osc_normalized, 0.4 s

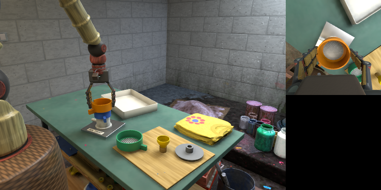R 522 21 133, 0 0 -100, 53 -85 0, 98. Camera -223 -665 539, 81 48 -34, 51 -86 -1

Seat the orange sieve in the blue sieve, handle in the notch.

[-0.002, -0.001, -0.003, -0.004, 0.001, 0.000, -0.76]
